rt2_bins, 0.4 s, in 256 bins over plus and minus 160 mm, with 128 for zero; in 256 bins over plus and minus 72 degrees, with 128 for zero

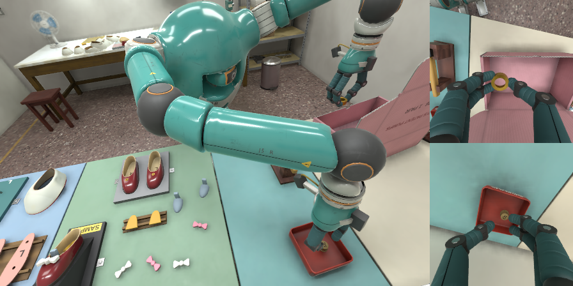R 697 -124 66, 13 2 -99, -4 100 2, 24, tips 0 -20 145, 12 20 146, -12 21 147. L 487 209 166, 1 0 -100, 26 97 0, 20, tips 0 18 145, 12 -19 146, -12 -18 146. Base. Camera 727 -362 507, -65 33 -69, 54 84 -10

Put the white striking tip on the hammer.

0 70 135 160 128 131 127 202 128 128 128 128 128 128 128 128 128 128 128 128 128 128 128 247 128 128 128 128 128 128 128 128 128 128 128 128
